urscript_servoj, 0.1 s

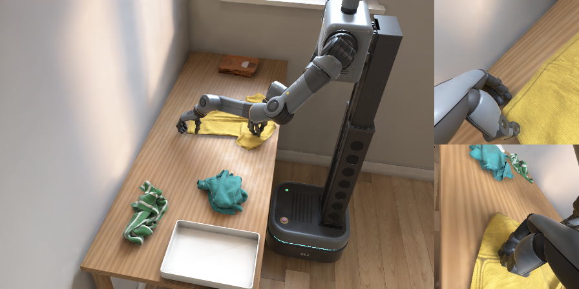R joints 2 12 -66 100 -9 -56 27, 344 121 21, -1 1 -100, 70 71 0, 0, tips 15 40 122, 24 49 124, 6 51 125, -13 51 121. L joints 35 29 -53 67 23 -41 42, 667 157 19, 0 0 -100, -99 17 0, 43, tips 16 -17 124, 26 -76 125, 6 -77 125, -15 -77 121. Torso joints 824. Base. Camera 265 1555 1208, 14 -73 -66, -98 -20 1
servoj([0.0365, 0.2064, -1.1539, 1.7470, -0.1489, -0.9762, 0.4633]) # right
rq_move(255) # right
set_thumb([0.015, 0.040, 0.122]) # right
set_index([0.024, 0.049, 0.124]) # right
set_middle([0.006, 0.051, 0.125]) # right
set_ring([-0.013, 0.051, 0.121]) # right
servoj([0.6074, 0.5082, -0.9309, 1.1639, 0.4010, -0.7179, 0.7331]) # left
rq_move(140) # left
set_thumb([0.016, -0.017, 0.124]) # left
set_index([0.026, -0.076, 0.125]) # left
set_middle([0.006, -0.077, 0.125]) # left
set_ring([-0.015, -0.077, 0.121]) # left
set_torso([0.824])
set_base([0.000, 0.000, 0.0000])

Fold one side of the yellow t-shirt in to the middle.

servoj([0.0357, 0.2051, -1.1537, 1.7324, -0.1510, -0.9619, 0.4656]) # right
set_thumb([0.016, 0.043, 0.121]) # right
set_index([0.024, 0.050, 0.125]) # right
set_middle([0.006, 0.049, 0.125]) # right
set_ring([-0.013, 0.049, 0.121]) # right
servoj([0.6081, 0.4966, -0.9338, 1.1418, 0.3954, -0.7034, 0.7336]) # left
set_thumb([0.017, -0.016, 0.124]) # left
set_base([0.000, 0.000, 0.0002])
